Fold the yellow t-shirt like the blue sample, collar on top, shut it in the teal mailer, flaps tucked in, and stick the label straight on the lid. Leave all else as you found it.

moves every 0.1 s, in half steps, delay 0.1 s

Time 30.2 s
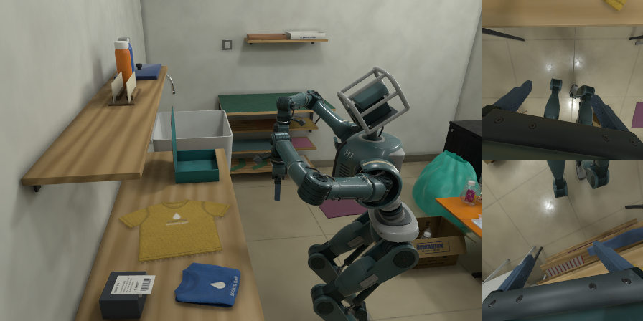C525 R550668643501600500490500401110e590625704 L538679564500600501510499599110e558635492

hold
R504502510 L502498486
R509504526 L507496464
R515504541 L510494446
R518504551 L510494434
R522506559 L513492424
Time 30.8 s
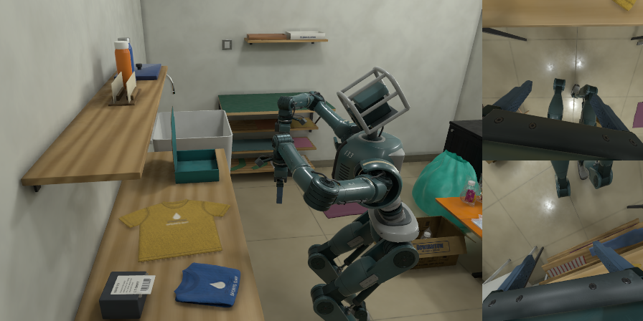C525 R552669648500600500490500401110e594627708 L539678557499600501510499599110e561636486

R524508563 L515492416
R526508567 L515490412
R526508569e559528532 L515490410498500498500e566514444
R524508569e559528528 L517492411
R524508569e555532524 L517492411
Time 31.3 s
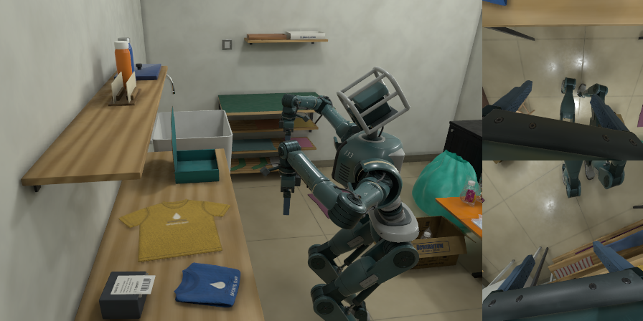C525 R559671668500600500490500401110e608635718 L543675532500600501510499599110e577641470

R524508565e551532520 L515492416
R522506559 L513492422
R518506551 L510494432
R514504545 L510494442
R509504530 L507496460
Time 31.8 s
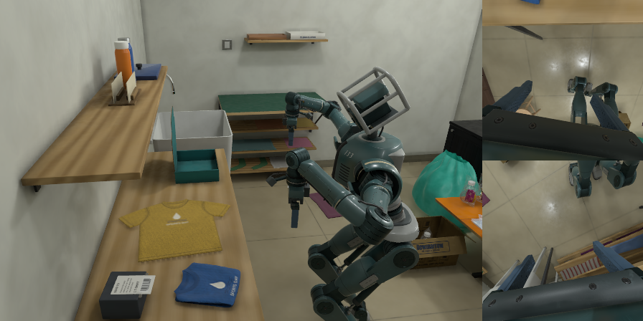C525 R565673684501600500490500401110e622643723 L547674511500600501510499599110e594647460

R506502512
hold
hold
R500500500500500502500
R500496500 L500496500
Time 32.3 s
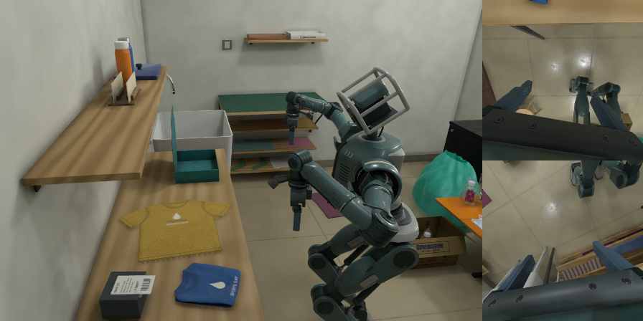C525 R566673686501600500490500401110e624645723 L548673507500600500510500599110e597648459

R500486500e500484500 L500486500e500484500
R498472500e500468500 L500472500e500470500
R500462500e500458500 L500462500e502458500
R500452500e498454500 L500452500e500454500
R500442500e496450498 L500442500e496450502
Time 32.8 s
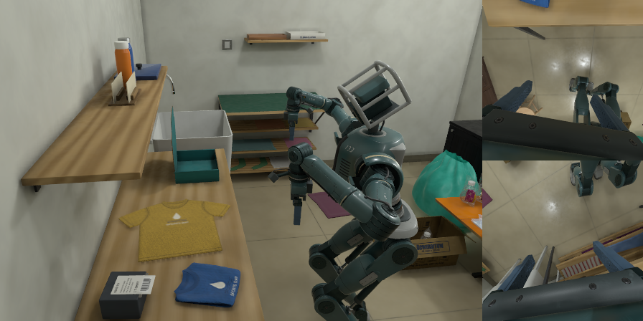C525 R566666686500600500490500401110e625640723 L548666507500600500510500599110e597643459

R500450500e496454498 L500450500e496456502
R500458500e498458500 L500458500e498460500
R500458500e498458500 L500458500e500458500
R500458500e500456500 L500458500e502456500
R500462500e500458500 L500462500e502458500
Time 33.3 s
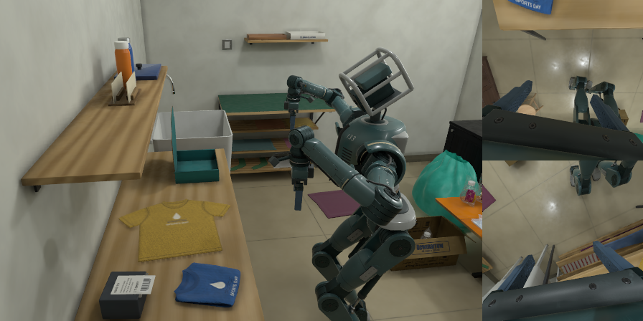C525 R566653686500600500490500401110e624627723 L548653507500600500510500599110e596630459

R500458500e500458500 L500458500e500458500
R500456500e500456500 L500456500e500456500
R500456500e500454500 L500456500e500456500
R500462500e500458500 L500462500e502458500
R500472500e502464500 L500472500e504462498
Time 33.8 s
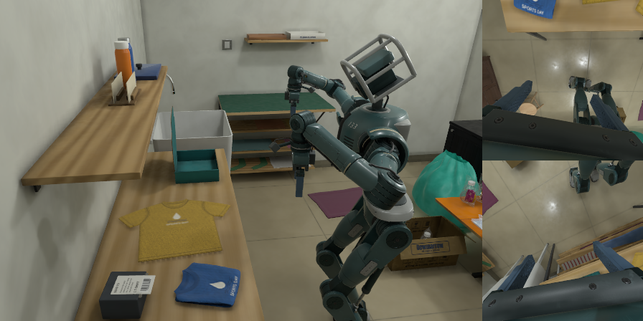C525 R566642686500600500490500401110e624615723 L548642508500600500510500599110e596618459

R500486500e502478500 L500486500e504478498
hold
hold
hold
hold
hold
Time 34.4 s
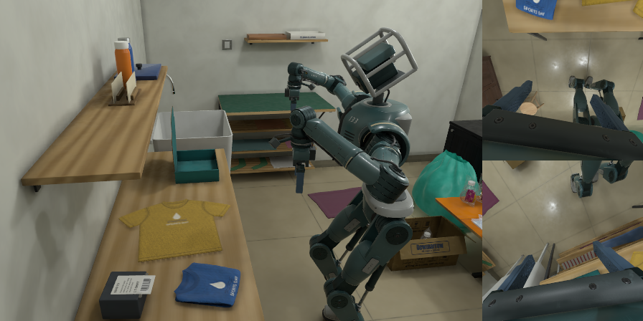C525 R566638686500600500490500401110e625610723 L548638507500600500510500599110e597613459

B503501502
B512502506
B524504511
B535506516
B545508521
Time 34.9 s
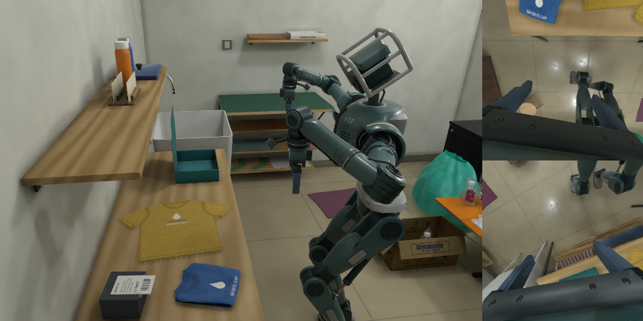C525 R557638684500600500492500400110e617610723 L543638505500600500508500600110e594613458

B553510525
B559512528
B562512530
B563512531
B562512530
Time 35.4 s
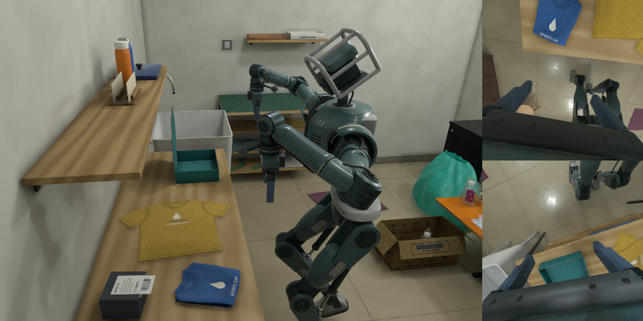C525 R516638672500600500502500400110e575610717 L520638492500600500497500600110e577613451

R502500500 B559512528
B553511525
B545509522
B536506518
B525504513
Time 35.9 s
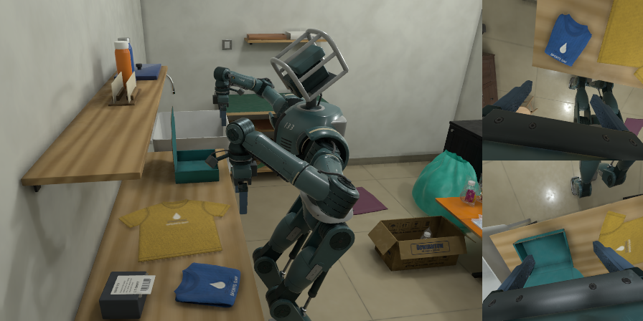C525 R478638656500600500512500401110e531610706 L500638477500600500488500599110e561613442

B514502507
hold
hold
hold
hold
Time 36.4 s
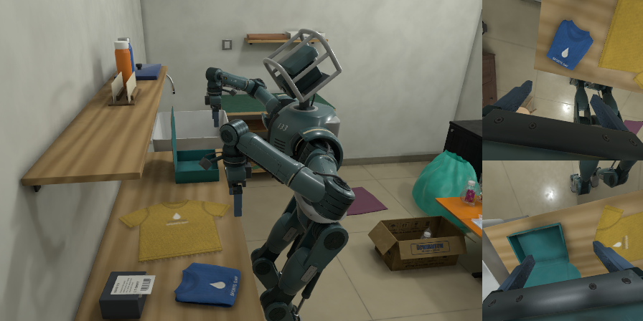C525 R473638653500600500514500401110e520610703 L498638475500600500486500599110e557613440

hold
hold
hold
E496506
E486525
E474547
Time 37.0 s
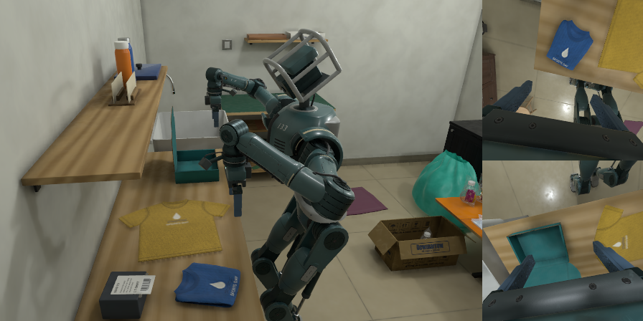C525 R472638653500600500514500401110e520610703 L497638475500600500486500599110e557613440

E468558
E474547
hold
hold
hold
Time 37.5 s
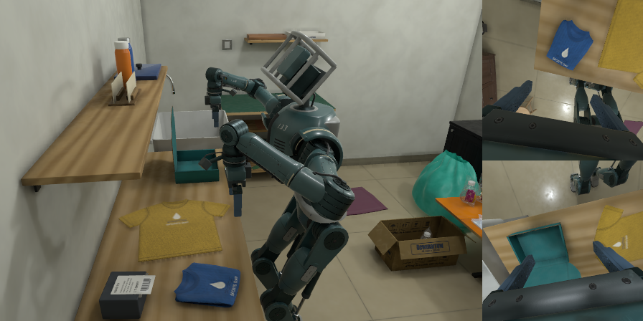C525 R472638653500600500514500401110e520610703 L497638475500600500486500599110e557613440

hold
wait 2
R497512492500508500460 L495512507500492500460
R492524483500514500460 L490524515500484500460
R489530476500518500460 L487530520500480500460
R487534474500522500460 L487534522500476500460
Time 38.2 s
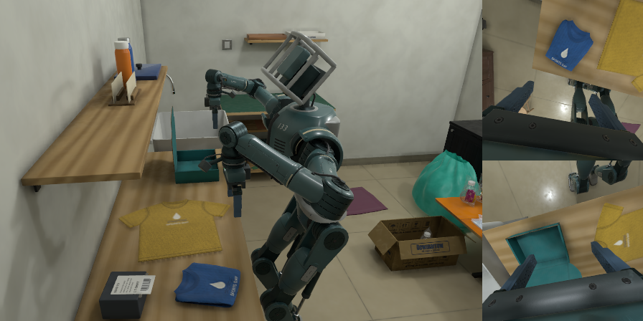C525 R472641651500600500509500400099e520610702 L496641476500600500480500598100e556613440

R488538472500524500460 L485538524500474500460
R486540470500524500460 L482540526500472500460
R485542466498526500468 L482542528500470500467
R485546466498530500500 L482546530500468500500
R485548464500530500500 L479548531500466502500
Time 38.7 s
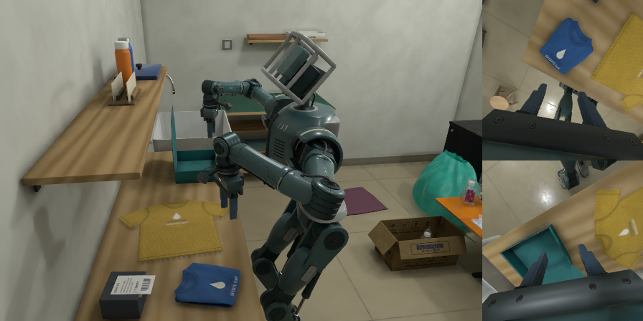C525 R468651643500600500486500401054e514610700 L492651483500600500456500590055e551614440

R483550461500532502500 L477550533500464502500
R483552459500532502500e465496479 L477552533500464500500
R481552461498532500500e465492477 L479552535500464500500
R481554461498534500500 L477552535500462502500e460500513
R482554459500536500500 L477554535500462502500
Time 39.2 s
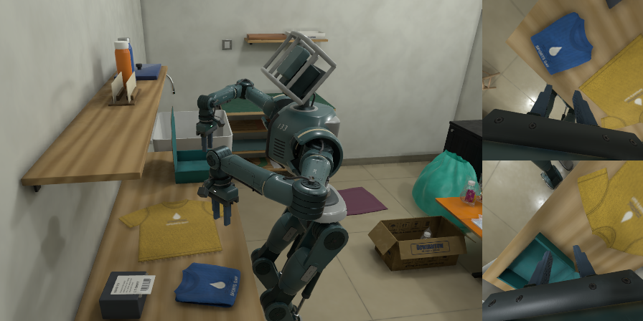C525 R463665632500600500457500410040e504608694 L486665492500600500429500570040e542615442

R482554457500534500500 L477554535500462500500
R482554457500534500500 L477554535500462500500
R483552459500534502500 L477554535500462502500
R483552461498534502500 L479552535500462502500
R483552461498532500500 L479552535502464500500
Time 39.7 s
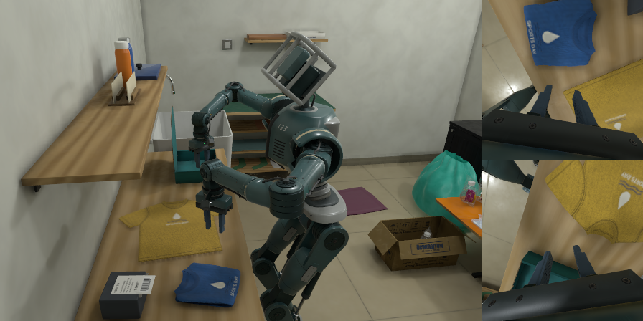C525 R458680621500600501430500429040e492610685 L479680502500600499408500540040e529618446

R483550461500532500500 L477550533502464500500
R483548461500532500500 L479548531500466502500
R485546464500530502500 L482546530500468502500
R486544468498528502500e474514466 L482544530500470500500
R486542468498526500500 L482542528500470500500
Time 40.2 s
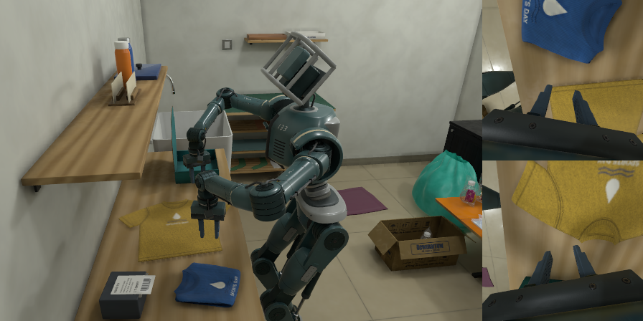C525 R454694610500600501412500453040e483616675 L474694511500600500400500507040e518624453

R486538470500524500500 L485538524500472500500
R487534474500522500500 L487536522500476500500
R489530476500518502500 L487530520500480502500
R493526481500516502500 L488524516500482502500
R495514489 L493514509
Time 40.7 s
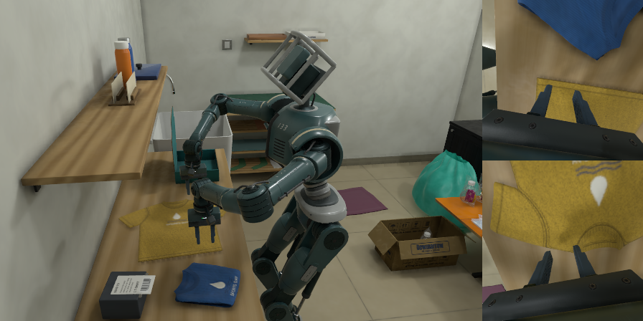C525 R450704603500600500403500474040e477620666 L469704518500600500401500483040e511629459

L497504504500496500500
hold
R500500500
R500502500 L500502500
R500508500 L500508500
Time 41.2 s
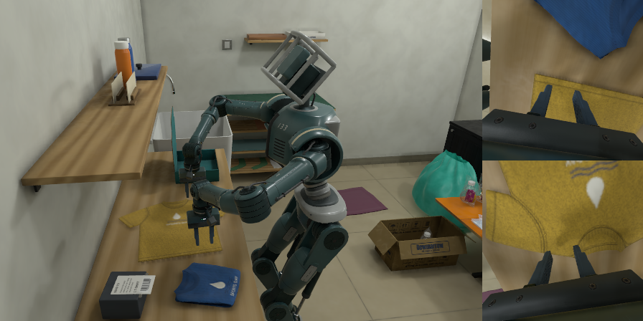C525 R450706601500600500403500477040e476621664 L469706519500600500403500478040e510630460

R500516500 L500514500
R500522502 L500520498
R500524502 L500526498
R500526502498502500500 L500526500
R500526502 L500526500502502502500
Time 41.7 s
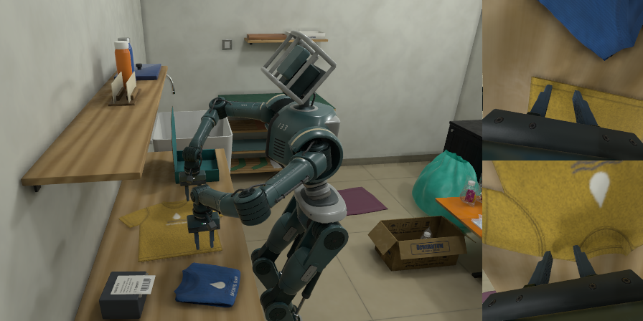C525 R450711601500600500403500478040e476624664 L468711519500600500403500478040e510632461

R499524504 L500524500
R500518500 L500518500500500500500
R500510500 L500512500
R500504500
R500504500500500498500
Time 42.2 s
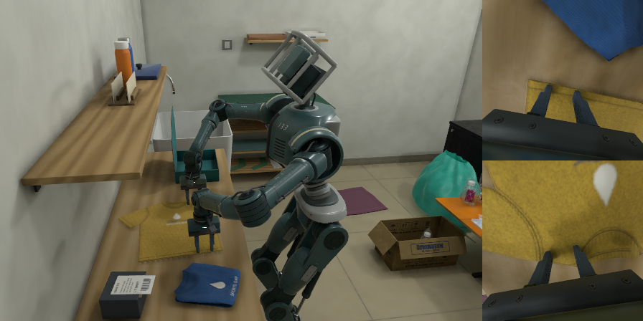C525 R450716602500600499402499478040e476627663 L468715519499600500402500478040e510634461

hold
hold
L500510500
L500506500
R500504500
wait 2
R500504500500500500494 L500506500500500500495
hold
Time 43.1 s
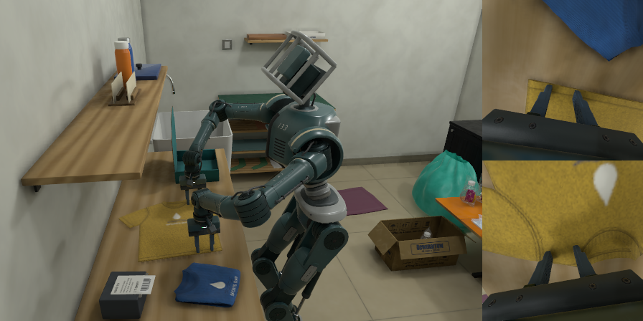C525 R450716602500600499402500478040e476627663 L468714519500600500402500478040e510634461

hold
L500506500500500500497
hold
hold
R500504500500500500494 L502506498500500498496
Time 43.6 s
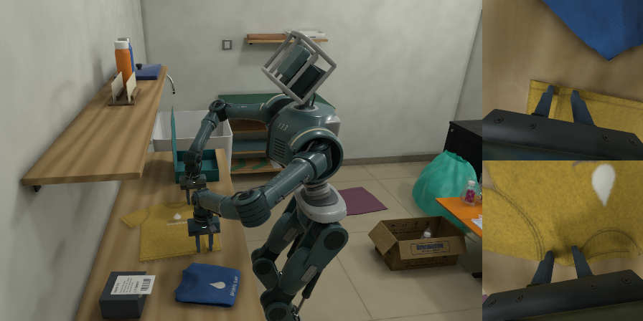C525 R450716602500600499402500478034e476627663 L468714519499600500402499478033e510634461

hold
L500506498500500500497
hold
hold
R500504502500500500494 L500506500500500500496
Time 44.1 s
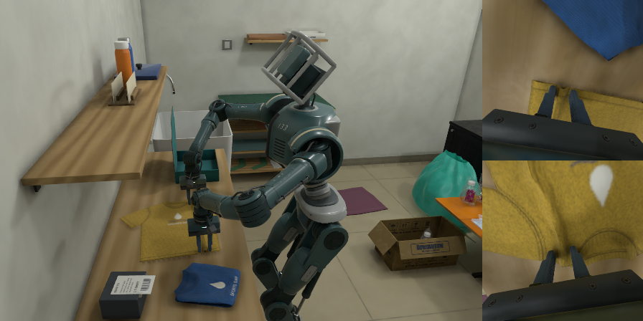C525 R450716602500600499402500478029e476627663 L468714519499600500402499478026e510634461

hold
R500506502502500500497
hold
R500504500500500498500
R500504500500500498496 L502506498500500498494
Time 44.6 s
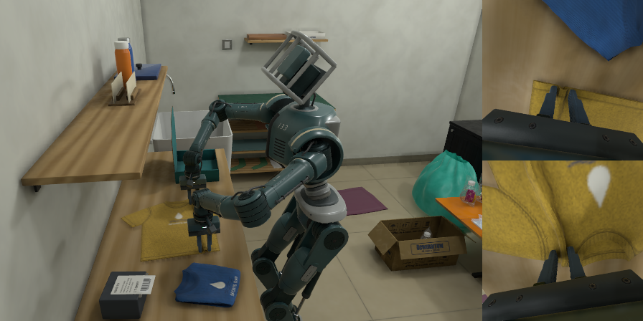C525 R450716602500600500402499478020e476627663 L468714519499600500402499478023e510634461

hold
L500506498500500500497
hold
hold
R500504502500500500492 L500506498500500498493
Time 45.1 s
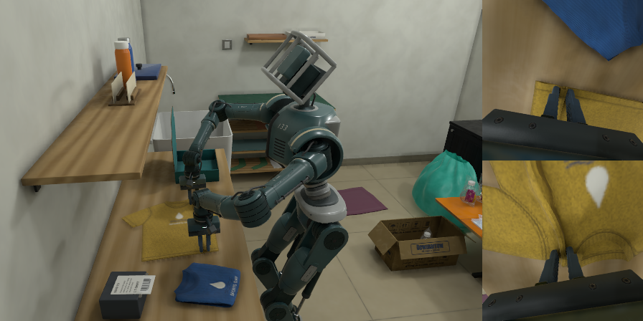C525 R450716602500600500402500478017e476627663 L468714519499600500402499478014e510634461

R500504502500500500492 L500506498500500498493
hold
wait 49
R500494500 L502496500
R502484500 L502484500
R500472500500500500495 L500474500500500500495
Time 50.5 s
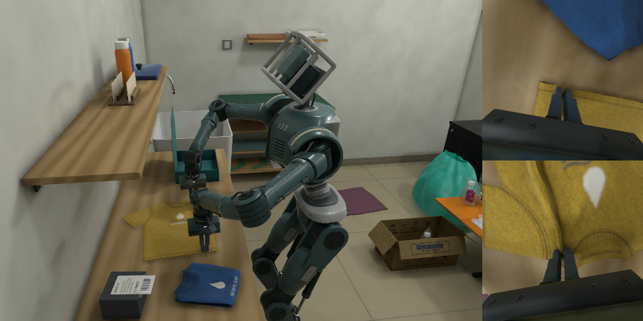C525 R450715602500600500402500478008e476626663 L469714519500600500402500478006e510634461

R500466502 L500466500
R500462502 L498462500
R500462500 L498460498
R500458500e501472504 L500458498e503474492
R500456500 L500456500
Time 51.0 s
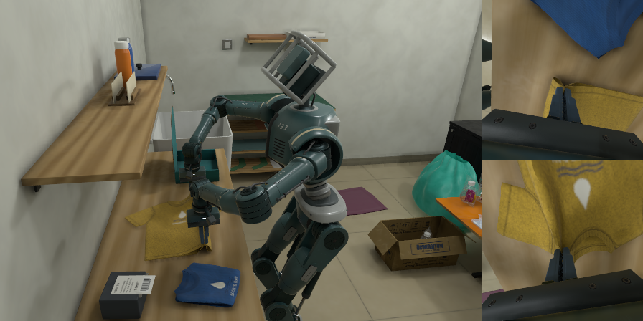C525 R450705602500600500402500478003e477622665 L468704519500600500402500478004e511630459

R500456502 L500456500
R500456502 L500456500
R500456500 L500456500
R502456500 L502456500
R504458501 L502456498
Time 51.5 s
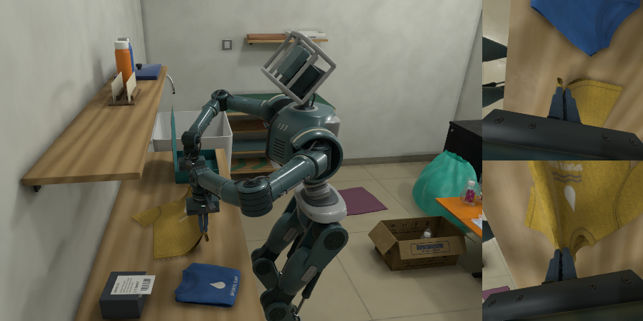C525 R450693602500600499402500478003e478615667 L469692519500600500402500478004e511624458

R506456501 L504456501
R512456502 L510456501
R518454502 L514454502
R522452503500502500500 L518452501500502500500
R525452506 L522450501
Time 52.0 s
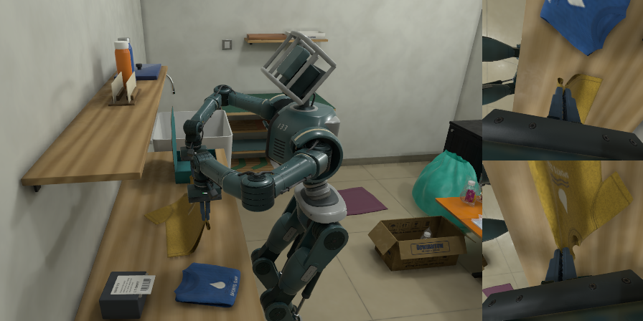C525 R453680603500600499402500478003e480610670 L471679519500600500402500479004e513619457

R530450504500502498500 L524450503e511470493
R532450504e514472512 L526452504500502500500
R534452505502502498500 L526452502
R534454503502504500500 L528454502500502498500
R534456503 L526456502
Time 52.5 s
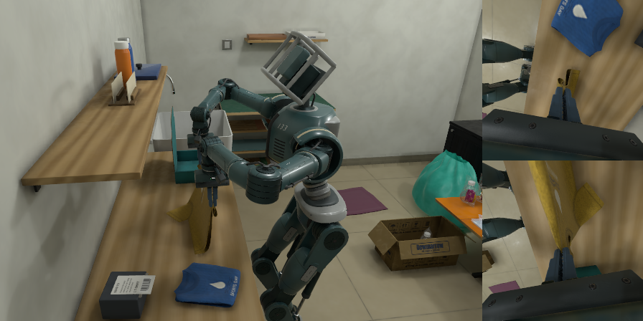C525 R461667604500600500402500481003e484603674 L478665520499600501402499480004e516612455

R532458504 L526458502500502500500
R532460504500502498500 L526460504500502500500
R530462504 L524462503
R527466506500502500500 L522466503498502500500
R528468504 L522468503
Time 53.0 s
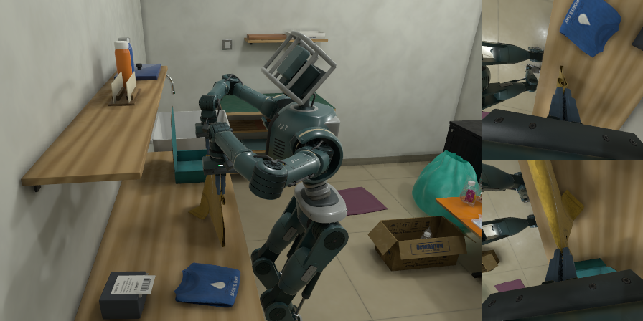C525 R470655605500600500402500482003e488599677 L485654520499600500402500482004e519608453

R528468504500502500500 L522468503500502498500
R528470504 L522468501
R528470504500502498500e513480506 L524470501500502500500
R528470504 L524472503
R528470504500502500500 L524472503500502500500
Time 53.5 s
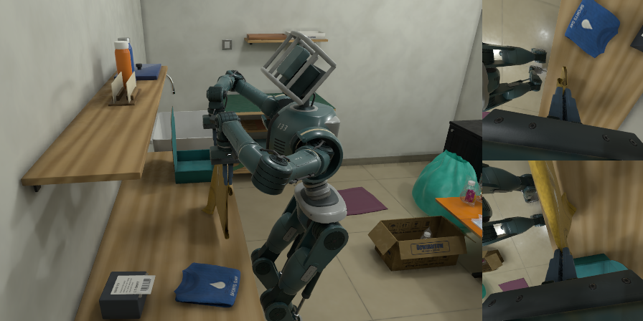C525 R477648606500600500401500484003e491595679 L491646521500600500401500484004e521604453

R528472504 L522472503
R528474504 L522472503500502500500
R526474504500502500500 L522474503
R526476504 L522476503
R524478503500502498500 L520478503500502498500
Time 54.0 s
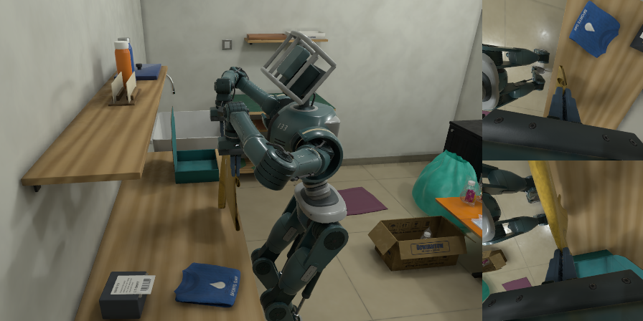C525 R484640607500600499401500485003e495591680 L497639522499600500401499485004e523600453

R522480503 L518480501
R520482503 L516480502500502500500
R518482502500502500500 L516482502
R516486504 L512486502
R508492503 L506492501
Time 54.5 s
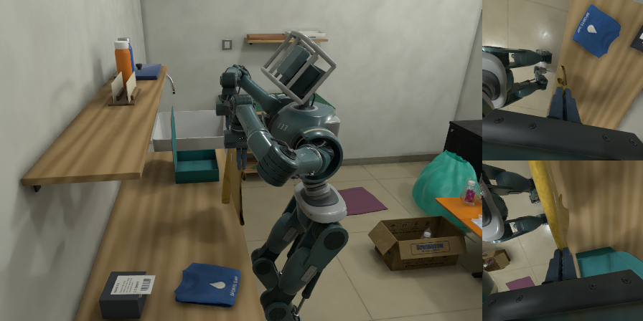C525 R490634608500600499401500487003e497589681 L503633522499600500401500486004e524597453

R502498500
L500500500
hold
hold
hold
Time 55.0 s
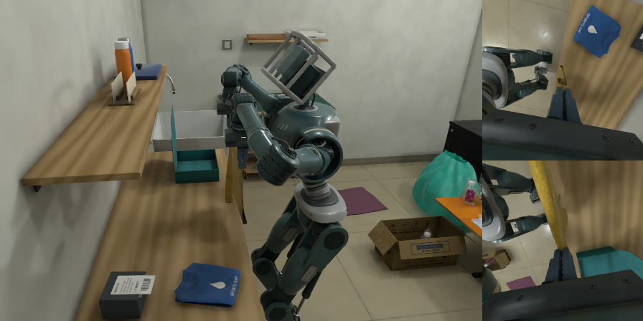C525 R491633608501600499401500487003e497589682 L503632523500600500401500486004e525597453

hold
hold
hold
hold
hold
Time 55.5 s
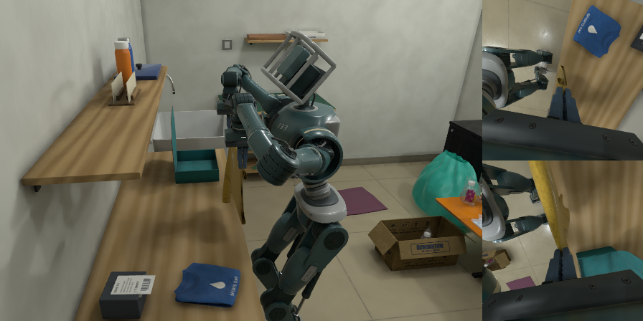C525 R491633608501600499401500487003e497589681 L503632523500600500401500486004e525597453

hold
hold
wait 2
R496506499 L496506499
R492514499 L490514499e502502498
R486520498 L486520498
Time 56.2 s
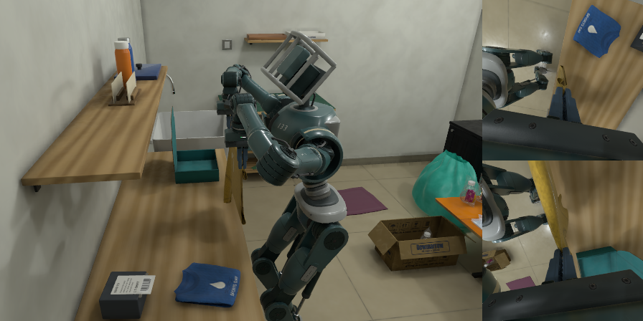C525 R491634608500600499401500487003e497589681 L503633523500600500401500486004e524597453

R484522498e496504497 L486522498
R482524498 L484526498
R480526497 L482528498
R480530497 L478528497
R476530497 L476530497
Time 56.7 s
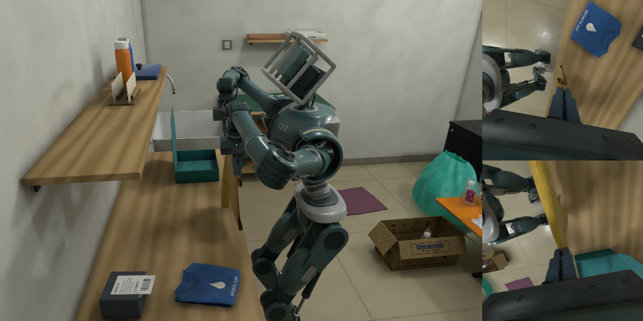C525 R486640607501600500401501487003e495591681 L498639522500600500401500486004e524600453

R472532496 L472532496
R468534496 L468534496
R466536495 L466536495
R464538495 L464538495
R460538494 L462540495
